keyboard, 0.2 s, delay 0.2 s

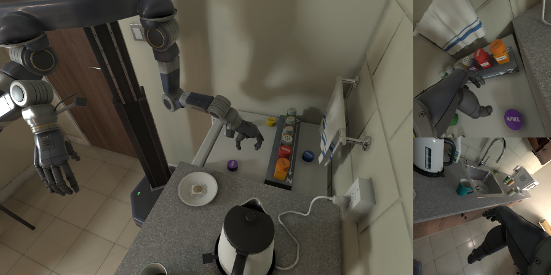R -415 489 370, 0 100 0, 32 0 -95, 96, tips 15 -12 123, 21 106 124, 4 106 125, -13 107 122, -28 104 102. L 126 683 613, 0 100 0, -100 0 -4, 56, tips 15 -11 125, 24 -82 125, 6 -82 125, -10 -40 66, -21 -39 59. Base. Camera 791, -5 71 71, 100 7 0

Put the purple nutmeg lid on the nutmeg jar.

L> a18 f16 s6 q6
